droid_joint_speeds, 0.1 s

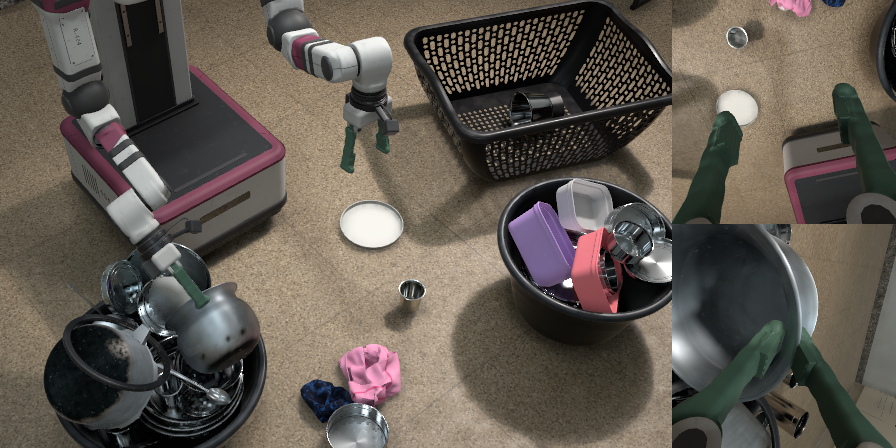R joints 3 3 75 24 -28 83, 491 -243 315, 77 17 -62, 64 -22 74, 2. L joints 38 -8 80 -1 -110 18, 517 133 489, 11 -7 -99, 5 -100 8, 79. Torso joints 392. Camera 1392 -716 1662, -49 44 -75, 64 77 3

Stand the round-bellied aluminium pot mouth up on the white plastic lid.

[0.31, -0.09, 0.32, -0.25, -0.91, 0.95, 0.99, -0.58, 0.18, 0.63, 0.40, 0.53, 0.15, 0.45, 0.000]
